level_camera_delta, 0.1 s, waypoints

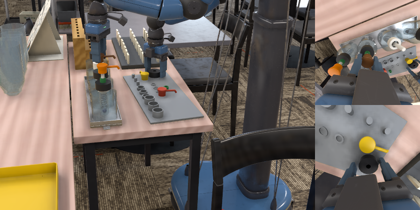R -5 673 1740, 0 100 0, -79 0 62, 71. L -200 503 1448, -1 100 0, 32 0 95, 33. Base. Camera 697, 0 43 90, 100 -1 0

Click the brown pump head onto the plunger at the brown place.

R497500499500500500500 L501499499500499499491 B501500500
